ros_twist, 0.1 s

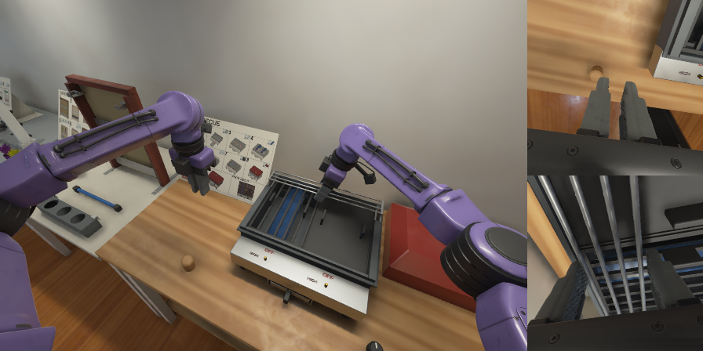R 670 -55 942, 6 25 -97, -98 21 -1, 65. L 505 272 1037, -1 -1 -100, -22 -98 1, 16. Base. Camera 133 19 1443, 74 17 -65, 22 -98 0

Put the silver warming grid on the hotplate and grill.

right_twist: {linear: {x: 0.001, y: 0.001, z: 0.038}, angular: {x: 0.00, y: 0.00, z: 0.00}}
right_gripper: {position: 0.070}
left_twist: {linear: {x: 0.000, y: 0.000, z: 0.000}, angular: {x: 0.00, y: 0.00, z: 0.00}}
left_gripper: {position: 0.016}
cmd_vel: {linear: {x: 0.000, y: 0.000}, angular: {z: 0.00}}
